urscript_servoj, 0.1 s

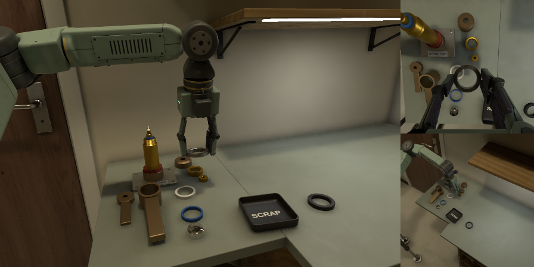R joints -25 113 80 109 77 93 -100, 644 -233 124, 19 5 -98, 25 -97 -1, 56. Torso joints 581. Camera 86 -233 339, 95 -1 -31, -3 -100 -4
servoj([-0.4422, 1.9675, 1.4049, 1.9040, 1.3386, 1.6287, -1.7429])
rq_move(137)
set_torso([0.581])

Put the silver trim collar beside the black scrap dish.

servoj([-0.3465, 1.8975, 1.4908, 1.9285, 1.3956, 1.5728, -1.8430])
rq_move(149)
